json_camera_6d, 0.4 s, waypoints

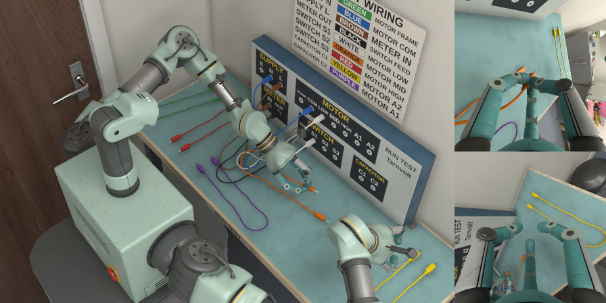R 384 228 1405, 56 24 79, -62 76 21, 30, tips 0 -23 146, 20 11 147, -20 11 147. L 221 93 1661, 68 71 18, 51 -28 -81, 2, tips 0 5 141, 11 -3 144, -11 -3 144. Base. Camera 1411, -3 -67 -75
{"right": {"position": [0.384, 0.228, 1.405], "rotation": [0.550, 0.610, -0.571, -0.618, 0.757, 0.214], "gripper": 0.030, "thumb": [0.000, -0.023, 0.146], "index": [0.020, 0.011, 0.147], "middle": [-0.020, 0.011, 0.147]}, "left": {"position": [0.221, 0.093, 1.661], "rotation": [0.525, -0.647, 0.553, 0.510, -0.281, -0.813], "gripper": 0.002, "thumb": [0.000, 0.005, 0.141], "index": [0.011, -0.003, 0.144], "middle": [-0.011, -0.003, 0.144]}, "base": [0.000, 0.000, 0.000]}

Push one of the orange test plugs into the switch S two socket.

{"right": {"position": [0.384, 0.229, 1.405], "rotation": [0.549, 0.609, -0.572, -0.618, 0.757, 0.213], "gripper": 0.030, "thumb": [0.000, -0.023, 0.146], "index": [0.020, 0.011, 0.147], "middle": [-0.020, 0.011, 0.147]}, "left": {"position": [0.181, 0.045, 1.653], "rotation": [0.003, -0.748, 0.664, 0.581, -0.539, -0.610], "gripper": 0.027, "thumb": [0.000, -0.012, 0.130], "index": [-0.024, 0.011, 0.113], "middle": [0.024, 0.011, 0.114]}, "base": [0.000, 0.000, 0.000]}
